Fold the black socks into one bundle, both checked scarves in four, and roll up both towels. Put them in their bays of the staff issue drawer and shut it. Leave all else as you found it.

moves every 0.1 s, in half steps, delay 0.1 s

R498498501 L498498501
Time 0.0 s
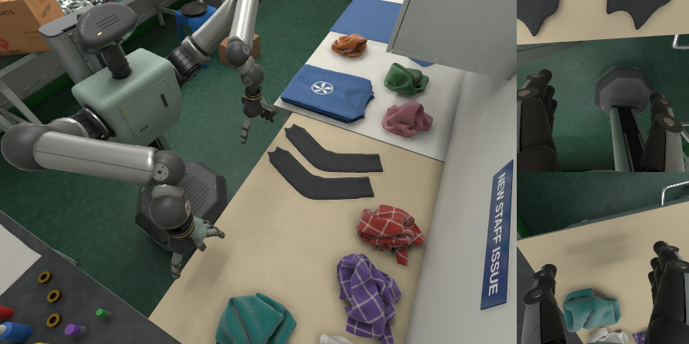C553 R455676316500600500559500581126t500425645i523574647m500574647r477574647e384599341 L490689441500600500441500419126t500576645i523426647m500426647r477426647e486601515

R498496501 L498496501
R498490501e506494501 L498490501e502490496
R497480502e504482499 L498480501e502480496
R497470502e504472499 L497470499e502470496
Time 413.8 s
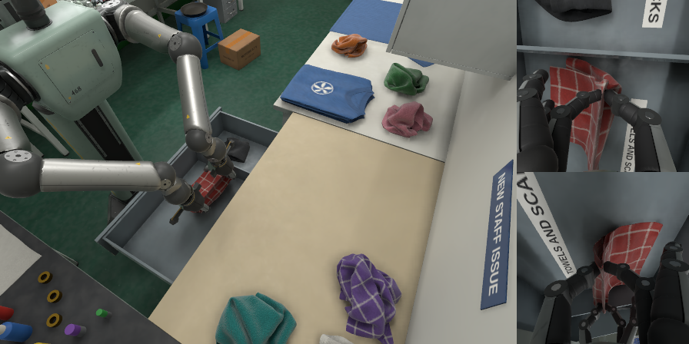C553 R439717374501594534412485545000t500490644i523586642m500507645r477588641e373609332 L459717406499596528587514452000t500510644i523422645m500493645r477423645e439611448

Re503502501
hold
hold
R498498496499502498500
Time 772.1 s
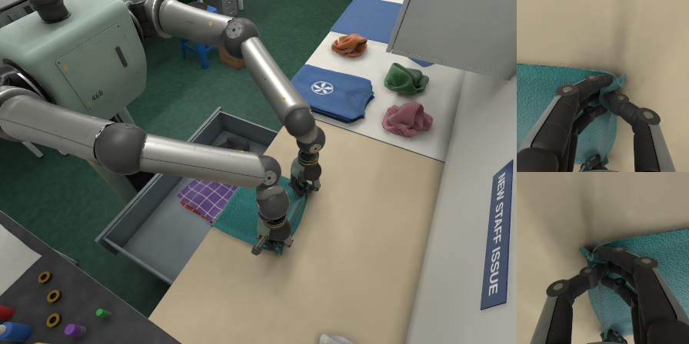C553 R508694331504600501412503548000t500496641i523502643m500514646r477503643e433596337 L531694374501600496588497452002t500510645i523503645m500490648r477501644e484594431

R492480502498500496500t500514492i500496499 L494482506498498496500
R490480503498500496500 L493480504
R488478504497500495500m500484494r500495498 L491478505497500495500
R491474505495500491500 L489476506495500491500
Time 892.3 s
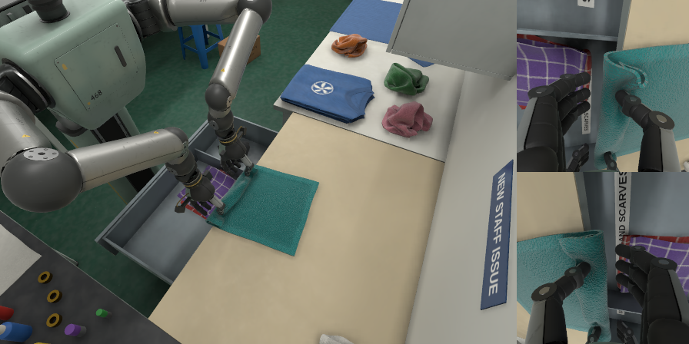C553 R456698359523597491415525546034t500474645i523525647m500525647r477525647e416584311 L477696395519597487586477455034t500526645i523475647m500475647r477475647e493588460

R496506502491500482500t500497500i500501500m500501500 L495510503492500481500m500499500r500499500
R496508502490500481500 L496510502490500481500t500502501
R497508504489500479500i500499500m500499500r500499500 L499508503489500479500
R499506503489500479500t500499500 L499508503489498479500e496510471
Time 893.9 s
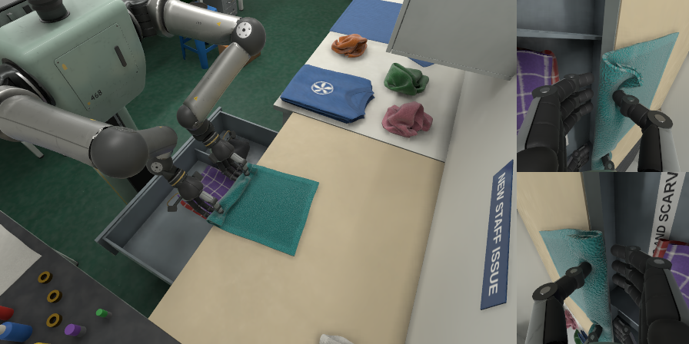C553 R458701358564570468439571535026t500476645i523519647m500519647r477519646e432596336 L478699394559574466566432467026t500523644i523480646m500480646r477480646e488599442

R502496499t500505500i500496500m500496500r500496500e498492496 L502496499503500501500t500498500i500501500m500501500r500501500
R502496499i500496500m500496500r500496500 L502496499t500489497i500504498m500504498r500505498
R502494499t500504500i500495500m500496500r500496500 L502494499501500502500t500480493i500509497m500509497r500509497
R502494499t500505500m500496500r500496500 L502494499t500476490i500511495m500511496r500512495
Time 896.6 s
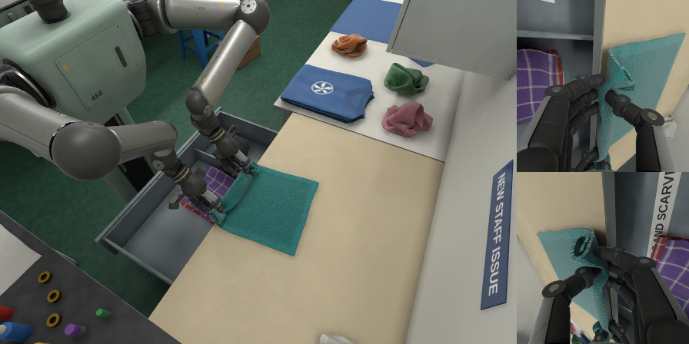C553 R459695357554580473430560539006t500489643i523501643m500513647r477505644e426584324 L480694394547584473575446461006t500511642i523494644m500487646r477492645e492590453

R503492494511500517500e469490458 L504490495508500519500
R504490495509500518500e475488470 L505492497508500519500m500513495
R504490498509500518500e477490474 L506492499509500518500
R505492497509500518500t500518491m500484494e478488476 L506492499509500518500
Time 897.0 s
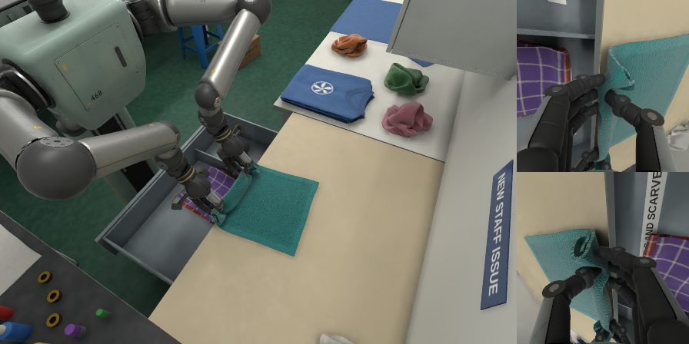C553 R461693357543588480423547543006t500490643i523501643m500513647r477505645e419582315 L481692393535591478581459458006t500510642i523494644m500487646r477492645e493586459

R506494494509498518500 L505492497510500519500
R504494495510498519500 L505492497510500519500
R504492495510500519500 L505494497510500519500
R506492494510500519500 L507494496510500519500t500484492e499490498
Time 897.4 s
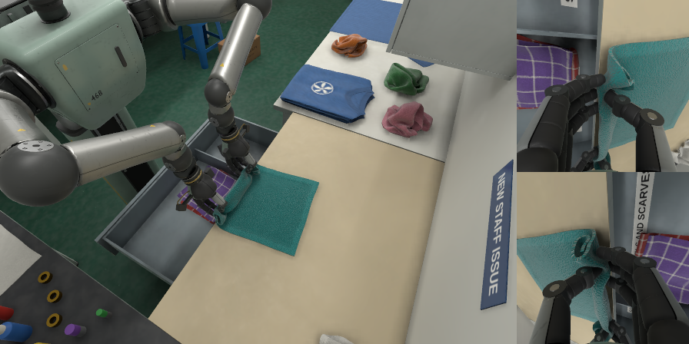C553 R462692356530594487417533545006t500490642i523501643m500514647r477505645e415580311 L482691392522597486585474455006t500510642i523494644m500486646r477492645e493585461

R506494494511500521500 L508494498511500521500
R504494495511500521500 L507494496511500521500
R504494495511500521500i500495498 L507494496511500521500
R506496494510500519500 L508496498510500519500
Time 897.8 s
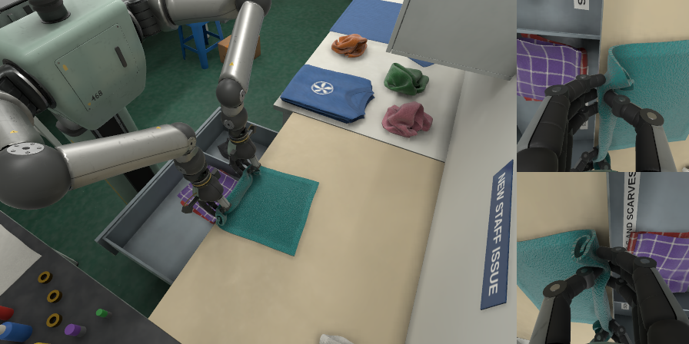C553 R463691356515599495413516547006t500491642i523501644m500514648r477506645e414579309 L484690391506600493588491453006t500509642i523494644m500486647r477492645e492583460

R506496494510500519500t500517491 L508496498510500519500m500515494
R506496494511500521500 L507496496510500519500i500507497
R506496494511500521500m500482493r500491496 L509496495511500521500
R508498494510500519500 L510496497511500521500
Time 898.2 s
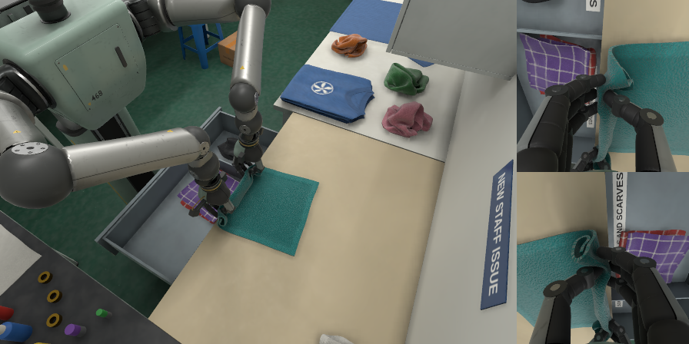C553 R465690355500600503412498547005t500491642i523501644m500514648r477506645e415580310 L485689390491600502588508453006t500509641i523494644m500486647r477492646e492584456

R508498494510500519500 L508498498510500519500
R504498495508500514500 L505498497508500514500
R499498498
Lt500485493
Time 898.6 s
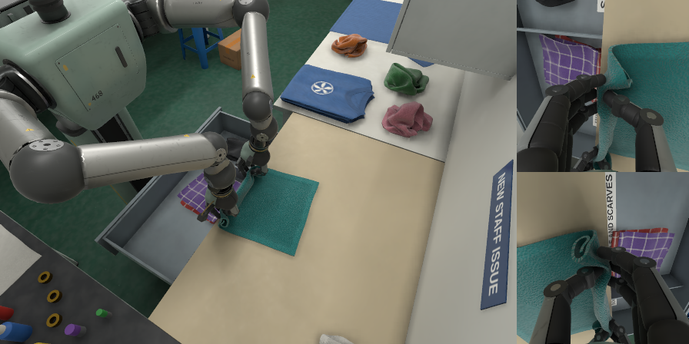C553 R467689354487598511413483546005t500492642i523502644m500515648r477506645e418582314 L487689389477597509585524454006t500509641i523495644m500485647r477492646e490586449

hold
hold
R503500496503500505500 L504498500502500504500
R510500493506500511500 L508498498504500507500
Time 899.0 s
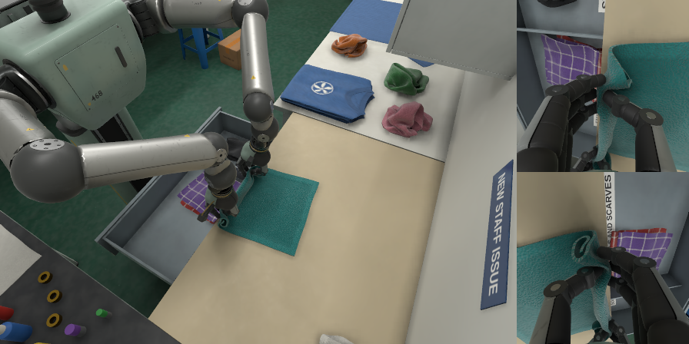C553 R466689354486598511413483546005t500492642i523502644m500515648r477506645e418582314 L487689389477597509585525454006t500509641i523495644m500485647r477492646e490586449

R512500493505500513500 L510500497504500507500
R511500494505500513500 L511500499506500506500r500511495
R511500494507500512500 L511498499506500506500
R510500493507500512500 L510498497504500507500
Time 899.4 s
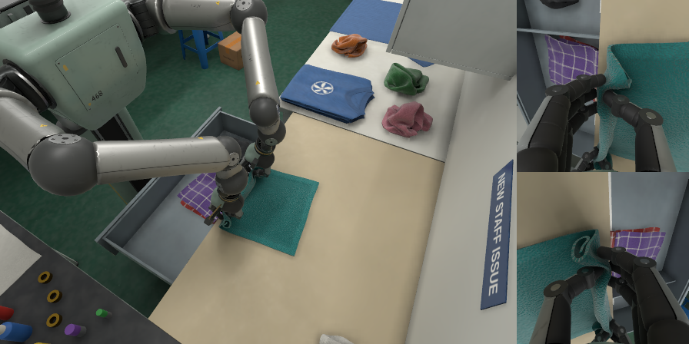C553 R469689353477596515415473545005t500492642i523502644m500515648r477506646e422584319 L489689389472595512584531454006t500508641i523495644m500485647r477492646e489586444

R510500493507500512500 L508500498504500507500
R509500495506500511500i500494497 L509500500504500507500
R509500495504500507500 L509500500503500505500
R509500495 L508500498502500504500
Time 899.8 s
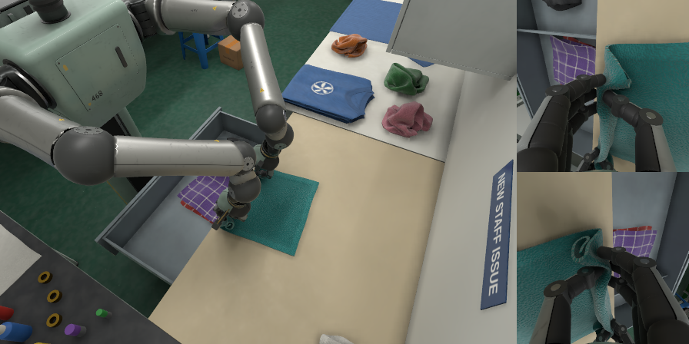C553 R472689351469593520417463543005t500492642i523502644m500515648r477507646e427586325 L491689388467593515582536455006t500508641i523495644m500485647r477492646e487588439

R508502494501500502500 L506500499
R506502494499500503500 L506500499501500502500
R506504494499500503500 L506502499
R507504496501500502500 L507504501503500501500e488504473
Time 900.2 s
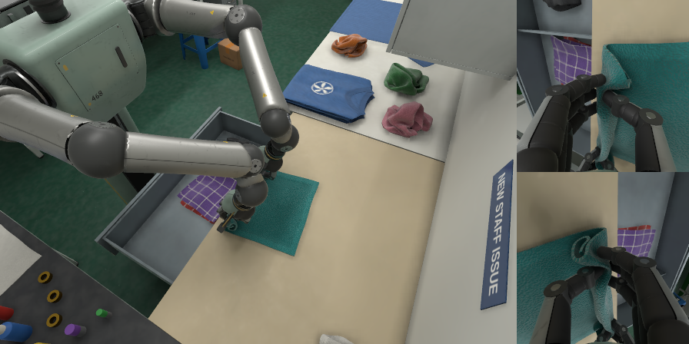C553 R474690350467592521418461542005t500492642i523502644m500515648r477507646e429588330 L493689387465592516581539455006t500508641i523495644m500485647r477492646e486589435

R507504496501500502500 L507504501503500501500i500507497e484498470
R506506494 L508502498e486500474
R506506494 L506504499e490508481
R507504496499500498500 L507506501e491512482
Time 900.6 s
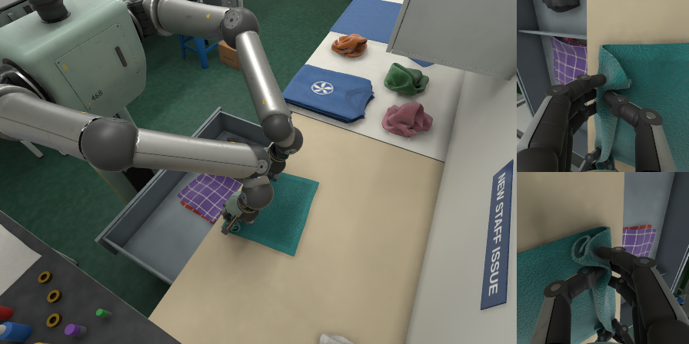C553 R477691350465591522419459542005t500492641i523502644m500515648r477507646e432590335 L495690386464592517580540455006t500508641i523495644m500485647r477492646e484588431

R507504496498500496500 L507506501
R506506494 L507506501
R506508494498500496500 L505506502499500498500
R507508496 L505506502
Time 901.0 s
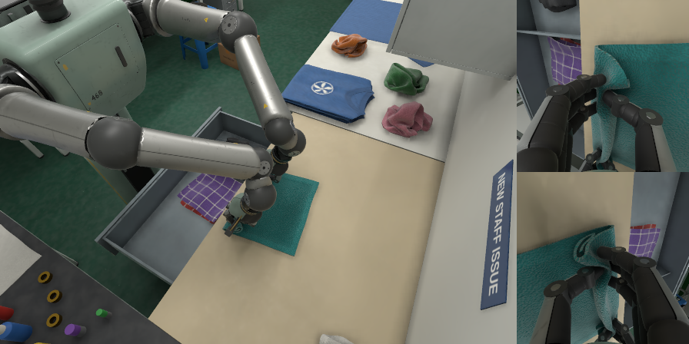C553 R479692349467592521418461542005t500492641i523502644m500515648r477507646e433592337 L497692386464592517580540456006t500508641i523495644m500485647r477492646e482590429

hold
R497500499497500499500 L499502503
hold
hold
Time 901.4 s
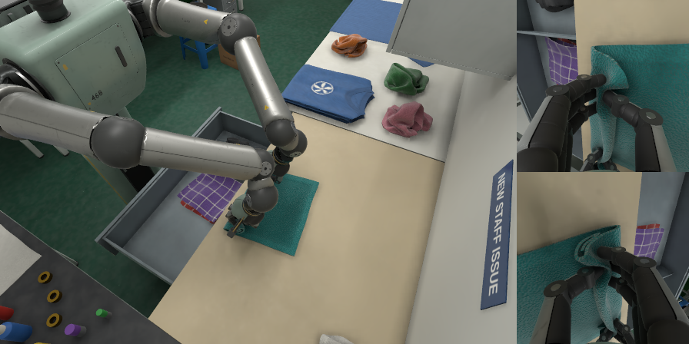C553 R481693348468592520418462542005t500492641i523502644m500515648r477507646e433593338 L498692385464592516580539455006t500508641i523495644m500485647r477492646e482590429

R495498498 L497498504
R496494500501502502500 L498496505
R494494501 L497494506501498502500
R492496502501500502500
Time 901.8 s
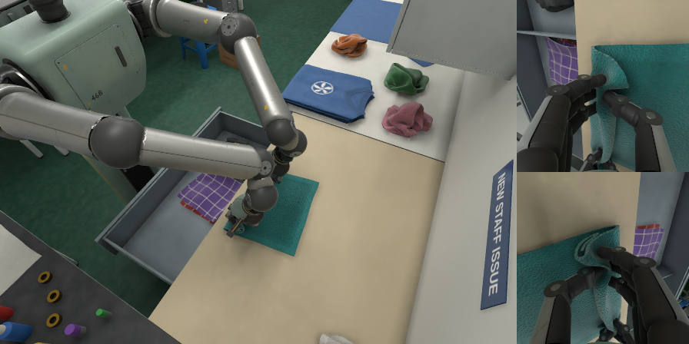C553 R481692348468592521418462543005t500492641i523502644m500515648r477507646e433592338 L498692385464592516580539455006t500508641i523495644m500485647r477492646e482590429

R489496501 L496498505501500502500
R488498502501500502500 L494498506
R486498503502500504500 L494498506503500501500
R483498507 L495500507
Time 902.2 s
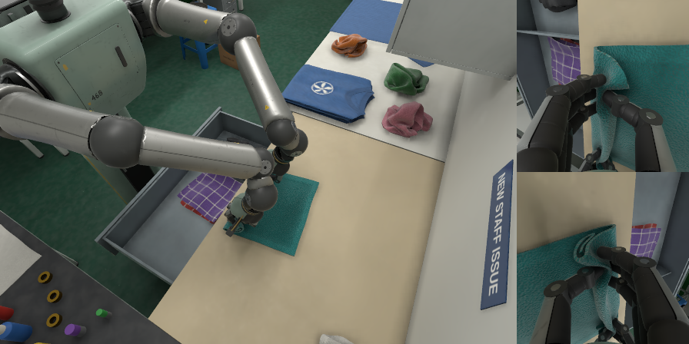C553 R480692349466592522418460542005t500492641i523502644m500515648r477507646e433592338 L498692386463591517580541456006t500508641i523495644m500485647r477492646e482590429

R487500505499500503500
R488500504502500504500 L497500506501500502500
R493502504501500502500
R494504501 L498502505
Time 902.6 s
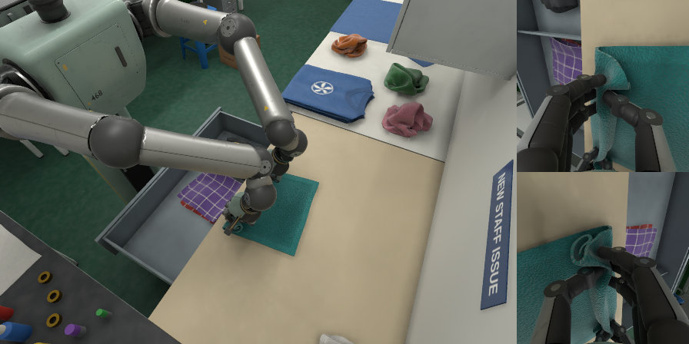C553 R478692350464591523419458541005t500492641i523502644m500515648r477507646e433592338 L497692386462591518580542456006t500508641i523495644m500485647r477491646e482590428

R496506500 L498504505
R496508500 L497506506
hold
L497502504
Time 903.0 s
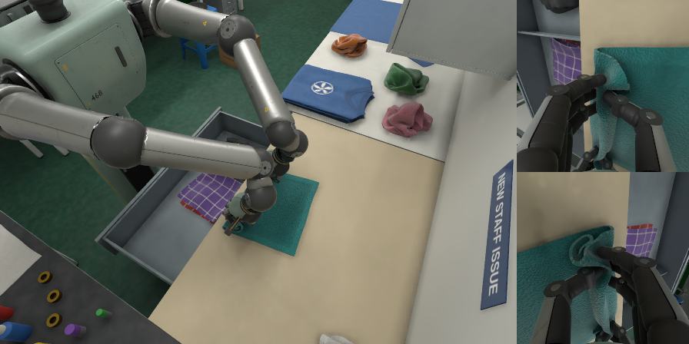C553 R478693350464591522419458541005t500493641i523502644m500515648r477507646e433593338 L497692387462591518579542456006t500508641i523495644m500485647r477491646e482591428

L497502504
hold
hold
R498500496t500511496i500497499m500484494r500493497 L499500503499500498500t500489495i500504498m500514495r500508496
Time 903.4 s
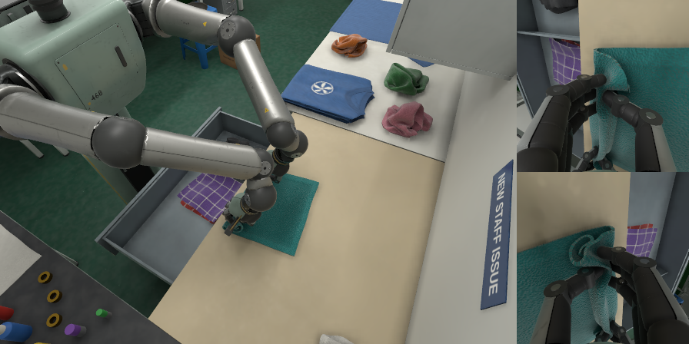C553 R478693350464591522419458541005t500493641i523502644m500515648r477507646e433593338 L497693387462591518579542456005t500508641i523495644m500485647r477491646e482591427

R500500496499500498500t500508497i500499499m500486495r500495498 L501500502t500492497i500503499m500513496r500507497
R500500496497500495500t500506498i500500499m500487495r500496498 L504500503497500495500t500493498i500501500m500511496r500506498
R500500496495500491500t500501501i500504501m500491497r500500499 L503500501497500490500t500499501i500497501m500507497r500501499
R502498495494502489500t500493502i500510502m500497498r500506500 L503500501496500488500t500505502i500493501m500502498r500496500
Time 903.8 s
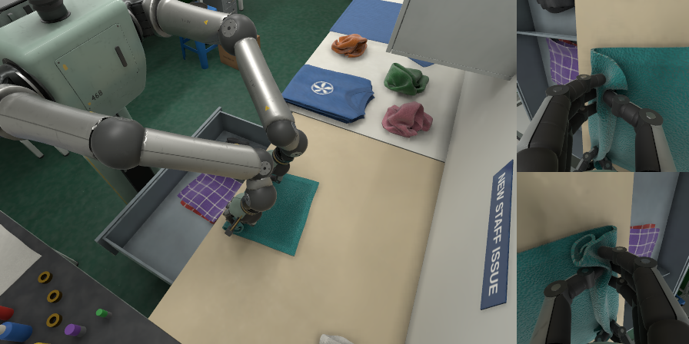C553 R479693350466592521418460542006t500492642i523503644m500515649r477508646e433593338 L498693386464592516580539455007t500509642i523494645m500485648r477491646e482591429

R503498496493502490500t500495502i500508502m500496498r500503500 L503500501494500489500t500505502i500494501r500497500
R503500496494500489500t500492502i500511502m500499498r500506501 L504498500494498489500t500508502i500491501m500499499r500494500
R504500498495500491500t500495502i500504501m500498498r500503501 L506498499495498491500t500506502i500495501m500501499r500497500
R504498498496500493500t500492501i500505500m500502498r500506500 L504498498496500493500t500509502i500495501m500498500r500494500
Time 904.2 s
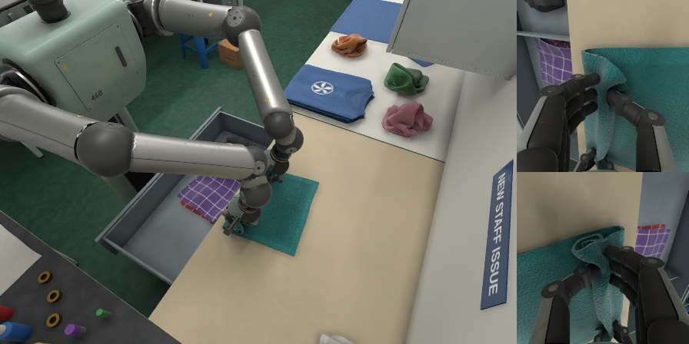C553 R480693349473595518416468544012t500485645i523513647m500515647r477513647e430590332 L500693386471595513584531455013t500515644i523486646m500484647r477485647e485589434

R504498498497500495500t500495501i500501500m500500499r500501500 L503498496497500495500t500503501i500499500m500499500r500499500
R504498498497500495500t500494500i500504500m500504499r500503500 L503498496497500495500t500504500i500496500m500495500r500497500
R504498498497500495500t500499500i500502500m500503500r500501500 L504498498497500495500t500499500i500499500m500498500r500501500
R504498498497500495500t500498499i500505500m500507500r500504500 L504498498t500502499i500496500m500495499r500497500
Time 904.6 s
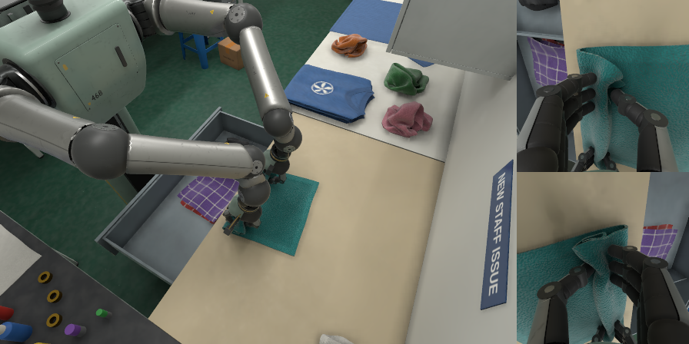C553 R481693348477596515415473545020t500479645i523516647m500516645r477517647e429589330 L501693385475596511585527454021t500520646i523482647m500481647r477482647e486588436

R504498498t500497500i500506500m500507501r500506500 L504498498498500496500t500504499i500496500m500494499r500496500
R503492496497500495500m500504501r500505500 L502494499497500495500m500494500
R500486500496500493500t500498500 L500488500496500493500t500503500m500498501r500497500
R498482501496500493500 L498484501496500493500m500501501
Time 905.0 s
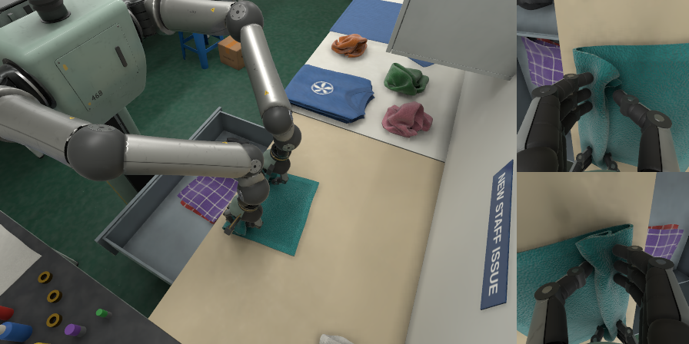C553 R483693347481597513414477545028t500477645i523522647m500523646r477522647e429588328 L502692384478597509586523454030t500523645i523478647m500476646r477478647e487587438

R496482502496500493500 L498480501495500491500
R497482499495500491500 L498480501495500491500
R497482499495502491500 L498482501496500493500i500499500
R493484504495502491500t500499500r500501500 L493486504495500491500t500501500
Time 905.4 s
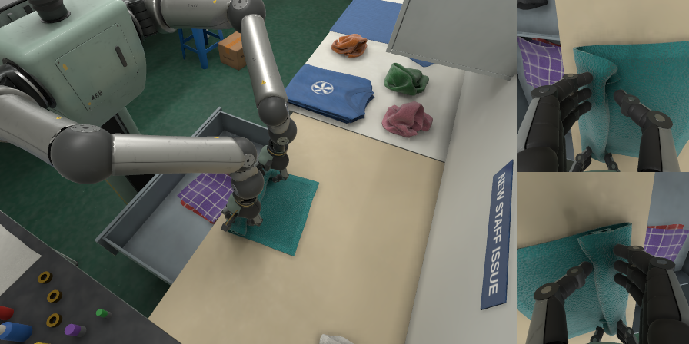C553 R483689347486599510413483546029t500476645i523523647m500523647r477522647e426585324 L502689384484599506587517453029t500524645i523478647m500477647r477477647e488584442

R484488508495500491500r500500499 L484488508495500491500
R479490511495500491500i500501500m500501500r500501500 L480490513495500491500m500499500r500499500
R480488513494500489500 L477490512494500489500
R479488511494500489500t500499500 L476490510494500489500t500501500i500499500
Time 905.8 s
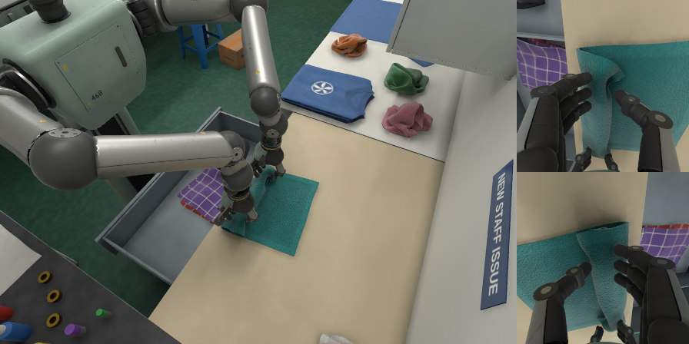C553 R480687349493600507412491547030t500475645i523523647m500523647r477523646e422582319 L500686386491600502588509453030t500525645i523477647m500477647r477477647e490581449

R477488512496500488500r500501500 L479490511494500489500
R484492508 L484492508
R492496502499500498500 L492496502499500498500
hold
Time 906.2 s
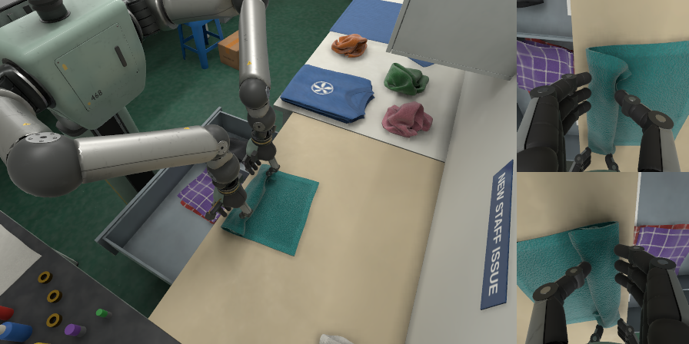C553 R476685351499600504412497547031t500475645i523524647m500524647r477524647e418579315 L496685387497600499588502453032t500525645i523476647m500476647r477476647e491579455

hold
R498500501
L496498502
Rt500498500i500502500m500502500r500502500 Lt500502500i500498500m500498500r500498500
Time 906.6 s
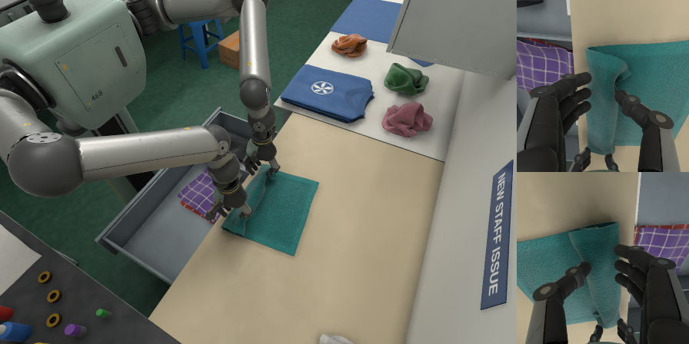C553 R476685351499600504412497547031t500475645i523524647m500524647r477524647e418579315 L496685387497600499588502453032t500526645i523476647m500476647r477476647e491579454

R502500499501500502500 L500500500501500502500
R507500496502500504500 L504500498502500504500
R507502496502500504500t500497500i500503500m500503500r500503500 L505502497503500505500t500502500i500498500m500498500r500498500
R506502494502500504500t500498500i500502500m500502500r500501500 L505502497503500505500
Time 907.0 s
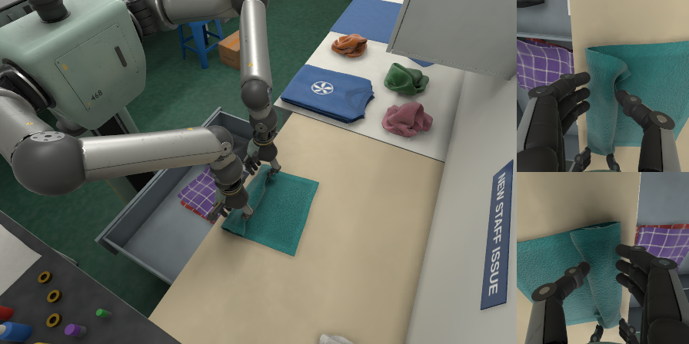C553 R478686350497600505412495547035t500473645i523525647m500525647r477526647e419580315 L497685387495600500588504453035t500527645i523474647m500474647r477475647e491579454

R506500494502500504500t500496500i500504500m500504500r500504500 L504500498502500504500t500503500i500497500m500497500r500497500
R506500494502500504500t500498500i500501500m500501500r500501500 L502500499502500504500t500502500i500499500m500499500r500498500
R505500497502500504500t500496500i500504500m500504500r500504500 L504500498502500504500t500504500i500497500m500497500r500496500
R507500496502500504500t500499500i500501500m500501500r500501500 L504500498502500504500t500501500i500499500m500499500r500499500
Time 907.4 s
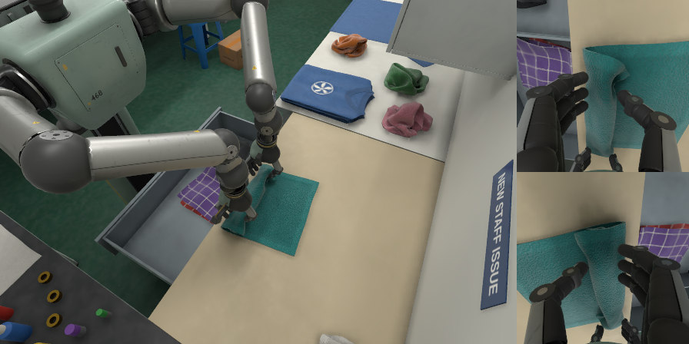C553 R479686349494600507412492547041t500470645i523528647m500528647r477528647e421581317 L498686386492600502588508453040t500530645i523472647m500472647r477472647e490580451

R507500496t500496500i500504500m500504500r500504500 L504500498t500504500i500496500m500496500r500496500
R505502497502500504500t500498500i500501500m500501500r500501500 L503502496502500504500t500501500i500498500m500498500r500499500
R503506501503500505500t500495500i500504500m500504500r500504500 L497504490503500505500t500504500i500496500m500496500r500496500
R501508502504500507500t500499500i500501500m500501500r500501500 L492506486504500507500t500501500i500499500m500499500r500499500
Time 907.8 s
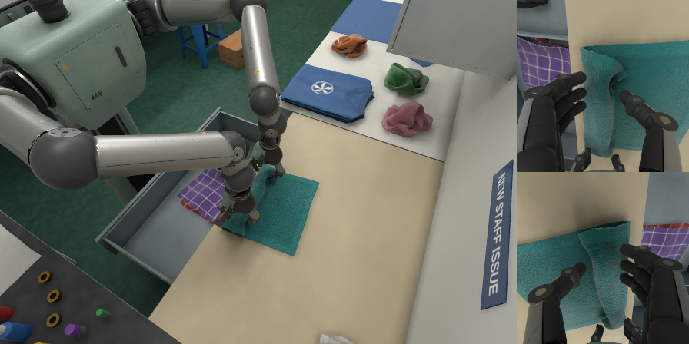C553 R481687348491599508412489547046t500467645i523531647m500531647r477531647e422582319 L499686385489599503588512453045t500532645i523469647m500469647r477469647e490581449

R501508502505500509500t500496500i500504500m500504500r500504500 L489508483504500507500t500504500i500497500m500497500r500497500
R501508502505498509500t500499500i500502500m500502500r500502500 L489508483504500507500t500502500i500499500m500499500r500499500
R500508504504498507500t500497500i500503500m500503500r500503500 L489508483504500507500t500504500i500496500m500496500r500496500
R500508504504500507500r500501500 L491506487504500507500t500501500i500499500m500498500r500499500
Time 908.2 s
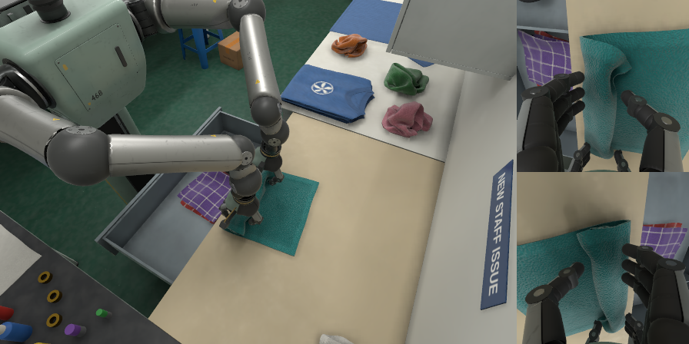C553 R482689349485598511413482546051t500465645i523534647m500534647r477534647e425584323 L497688382483598506587518453050t500535645i523467647m500467647r477467647e488583443

R499508503504500507500i500502500m500502500r500502500 L492506493504500507500t500503500i500497500m500497500r500497500
R498506501504500507500t500498500 L495506498504500507500t500502500
R498504501504500507500r500502500 L498506501504500507500t500503500
R497506499504500507500t500498500i500502500m500502500r500502500 L498506501504500507500t500502500m500499500
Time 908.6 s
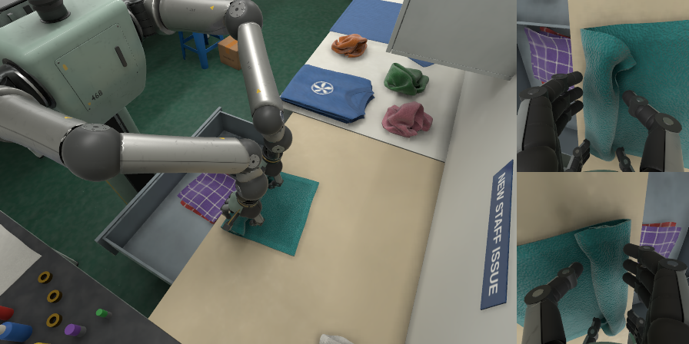C553 R482691349480597514414476545055t500463645i523536647m500536647r477536647e428587327 L496690380478597509585524454055t500537645i523465647m500465647r477465647e486586437

R496508500504500507500 L496506502504500507500t500502500i500498500m500498500r500498500e488508473
R496504502503500505500 L496506502503500505500e490500476
Le491492482
hold
